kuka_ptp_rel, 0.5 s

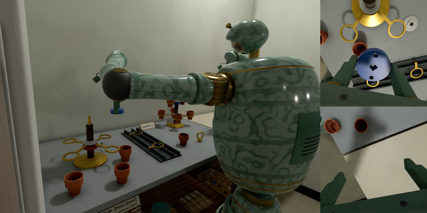R joints 129 59 -93 107 -119 133 -88, 453 -298 317, 1 0 -100, 100 0 1, 110. L joints 112 87 -85 107 143 -131 -42, 409 480 232, 1 0 -100, 94 -35 1, 59. Torso joints 255. Base. Camera -361 701 408, 85 -49 -20, -49 -87 4

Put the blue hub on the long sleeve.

L: PTP_REL {A1 -1.43, A2 0.44, A3 1.82, A4 -14.02, A5 -2.82, A6 -1.49, A7 -1.25}
L: GRIP(49.3)
